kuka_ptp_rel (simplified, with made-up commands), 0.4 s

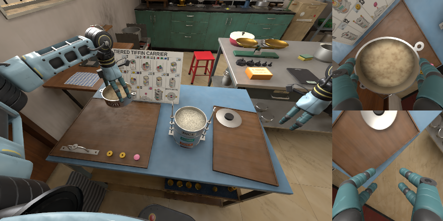R joints 99 52 -100 69 -84 89 -125, 563 -372 175, 0 0 -100, 79 -62 0, 49, tips 19 -32 131, 19 33 131, -19 32 131, -19 -32 131. L joints 98 61 -92 84 -87 94 -99, 520 368 196, 0 0 -100, -54 -84 0, 112, tips 19 70 128, 19 -72 127, -19 -73 127, -19 72 127. Torso joints 663. Base. Head 16 48. Camera 130 22 582, 64 18 -75, 27 -96 0

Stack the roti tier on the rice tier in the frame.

L: PTP_REL {A1 3.84, A2 -7.39, A3 2.94, A4 4.15, A5 3.72, A6 4.59, A7 11.84}
